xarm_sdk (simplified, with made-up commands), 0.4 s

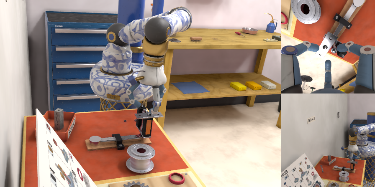R 531 241 135, 1 -1 -100, -86 -50 0, 49, tips 0 -33 134, 28 16 133, -28 16 133. Base. Camera 1398 366 555, -91 -16 -39, -21 97 9
arm.set_servo_cartesian([530.7, 241.0, 134.9, -179.7, -0.5, -59.7])
arm.set_gripper_position(296)
arm.move_thumb(0.0, -32.9, 134.0)
arm.move_index(28.5, 16.1, 133.2)
arm.move_middle(-28.3, 16.2, 133.2)
base.move(0.0, 0.0, 0.0)

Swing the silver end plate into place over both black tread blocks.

arm.set_servo_cartesian([530.5, 243.1, 120.5, -179.7, -0.5, -60.3])
arm.set_gripper_position(298)
arm.move_thumb(0.0, -32.7, 133.3)
arm.move_index(28.8, 16.2, 133.3)
arm.move_middle(-28.4, 16.3, 133.2)
base.move(-0.1, 0.0, 0.0)
